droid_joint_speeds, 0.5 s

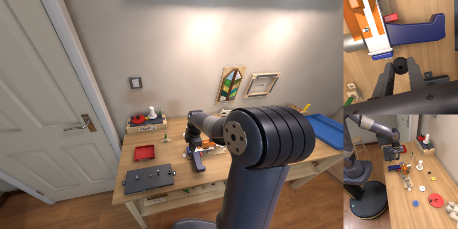R joints -16 26 92 0 62 -97, 459 112 950, 0 -1 -100, -92 -39 0, 24. Torso joints 460. Base. Camera 27 166 1501, 80 11 -59, 14 -99 0

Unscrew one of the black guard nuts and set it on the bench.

[-0.13, 0.07, 0.23, 0.02, -0.29, 2.12, 1.00, 0.000, 0.000, 0.000, 0.000]
